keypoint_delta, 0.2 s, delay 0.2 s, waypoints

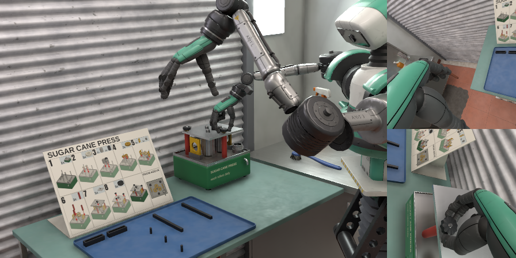R 102 510 1843, 0 100 1, -99 1 -13, 29, tips 12 24 124, 24 70 125, 5 67 125, -10 40 60, -22 40 54. L -17 212 1113, 0 100 0, 100 0 -7, 96, tips 15 12 123, 21 -106 124, 4 -106 125, -13 -107 122, -28 -104 102. Base. Camera 739, -1 26 96, 100 4 0

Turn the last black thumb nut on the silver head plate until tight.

R500500500480501539515501464t502501500i500499500m501500500r500500504l500500504 L500500500499501499499501499 B500500500
